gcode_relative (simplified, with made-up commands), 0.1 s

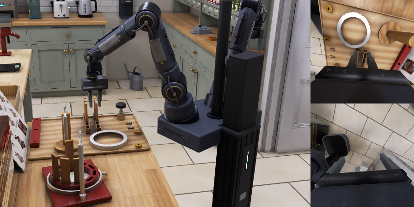R 182 -567 1166, 0 0 -100, 0 -100 0, 110. L 311 446 1039, 0 0 -100, 40 91 0, 28. Base. Camera -1118 1427 1704, 68 -64 -36, -68 -73 3

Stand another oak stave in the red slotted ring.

T2 G91 G1 X18.7 Y-14.7 Z-0.2 A-0.1 B0.0 C-1.0 S28.2
